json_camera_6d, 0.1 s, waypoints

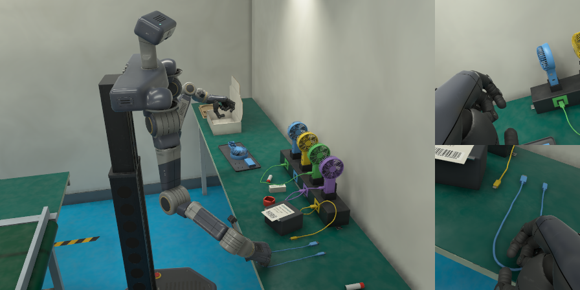R 144 423 1525, -6 66 75, 97 -13 19, 6, tips 18 32 106, 18 62 108, 6 43 75, -10 40 66, -22 39 60. L 54 -149 2048, 48 84 25, -83 52 -18, 17, tips 17 -25 106, 17 -70 108, 6 -44 74, -10 -41 66, -21 -39 60. Base. Camera 1051, -4 -90 -43
{"right": {"position": [0.144, 0.423, 1.525], "rotation": [-0.226, -0.743, 0.630, 0.972, -0.131, 0.194], "gripper": 0.006, "thumb": [0.018, 0.032, 0.106], "index": [0.018, 0.062, 0.108], "middle": [0.006, 0.043, 0.075], "ring": [-0.010, 0.040, 0.066], "little": [-0.022, 0.039, 0.060]}, "left": {"position": [0.054, -0.149, 2.048], "rotation": [0.284, 0.118, -0.952, -0.833, 0.523, -0.183], "gripper": 0.017, "thumb": [0.017, -0.025, 0.106], "index": [0.017, -0.070, 0.108], "middle": [0.006, -0.044, 0.074], "ring": [-0.010, -0.041, 0.066], "little": [-0.021, -0.039, 0.060]}, "base": [0.000, 0.000, 0.000]}

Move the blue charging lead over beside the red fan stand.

{"right": {"position": [0.144, 0.437, 1.532], "rotation": [-0.227, -0.742, 0.631, 0.972, -0.130, 0.196], "gripper": 0.006, "thumb": [0.018, 0.032, 0.105], "index": [0.018, 0.062, 0.108], "middle": [0.006, 0.043, 0.075], "ring": [-0.010, 0.041, 0.066], "little": [-0.022, 0.039, 0.060]}, "left": {"position": [0.054, -0.149, 2.049], "rotation": [0.289, 0.117, -0.950, -0.829, 0.528, -0.187], "gripper": 0.018, "thumb": [0.017, -0.025, 0.106], "index": [0.017, -0.070, 0.108], "middle": [0.006, -0.044, 0.073], "ring": [-0.010, -0.040, 0.066], "little": [-0.021, -0.039, 0.060]}, "base": [0.000, 0.000, 0.000]}
